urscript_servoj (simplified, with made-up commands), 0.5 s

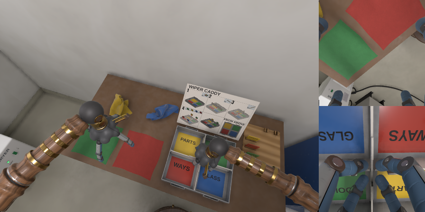R joints 21 55 -101 89 56 -79 28, 576 58 81, -1 4 -100, 70 71 2, 26, tips 0 -23 178, 23 0 179, 0 23 179, -23 0 179. L joints 95 69 -97 117 68 -94 114, 486 537 278, 0 0 -100, 2 -100 0, 195, tips 0 110 179, 110 0 179, 0 -110 179, -110 0 179. Torso joints 590. Base. Camera 315 229 1090, 45 15 -88, 32 -95 0
right: servoj([0.3701, 0.9627, -1.7557, 1.5533, 0.9791, -1.3743, 0.4931])
right: rq_move(222)
right: set_thumb([0.000, -0.023, 0.178])
right: set_index([0.023, 0.000, 0.179])
right: set_middle([0.000, 0.023, 0.179])
right: set_ring([-0.023, 0.000, 0.179])
left: servoj([1.6536, 1.2012, -1.6896, 2.0440, 1.1831, -1.6400, 1.9871])
left: rq_move(0)
left: set_thumb([0.000, 0.110, 0.179])
left: set_index([0.110, 0.000, 0.179])
left: set_middle([0.000, -0.110, 0.179])
left: set_ring([-0.110, 0.000, 0.179])
set_torso([0.590])
set_base([0.000, 0.000, 0.0000])

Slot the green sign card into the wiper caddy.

right: servoj([0.3774, 0.9715, -1.7478, 1.5756, 0.9855, -1.3926, 0.4989])
right: rq_move(219)
right: set_thumb([0.000, -0.024, 0.179])
right: set_index([0.024, 0.000, 0.179])
right: set_middle([0.000, 0.024, 0.179])
right: set_ring([-0.024, 0.000, 0.179])
